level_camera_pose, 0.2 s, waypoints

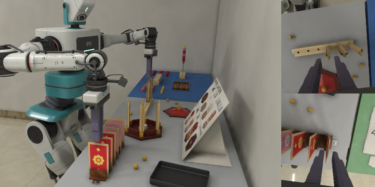R -133 397 820, 0 100 0, -18 0 -98, 20. L 62 352 1597, 0 100 0, 19 0 98, 32. Base. Camera 559, 1 28 96, 100 -3 0
R467599455500600500482500402020 L516588649500600500519500598032 B500500500

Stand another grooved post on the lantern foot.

R467599455500600500483500402020 L516593649500600500519500598032 B499500500
